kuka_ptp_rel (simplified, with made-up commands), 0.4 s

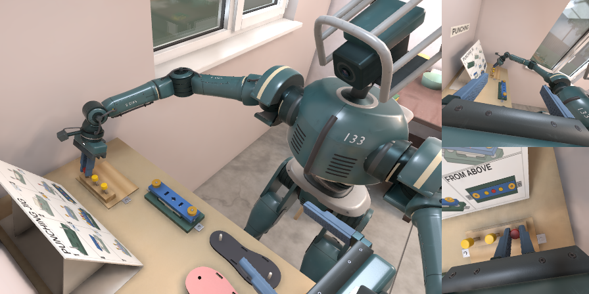R joints 66 67 -71 61 -90 62 -16, 548 -550 57, 36 6 -93, 14 -99 -1, 18. L joints 72 31 -25 77 -54 89 -28, 497 123 444, -13 -98 -18, -96 8 27, 110. Torso joints 367. Base. Camera 722 197 782, -56 -51 -66, -73 68 9

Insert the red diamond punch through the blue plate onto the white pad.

R: PTP_REL {A1 2.47, A2 1.01, A3 0.55, A4 1.79, A5 -1.20, A6 3.00, A7 2.36}
R: GRIP(0.0)
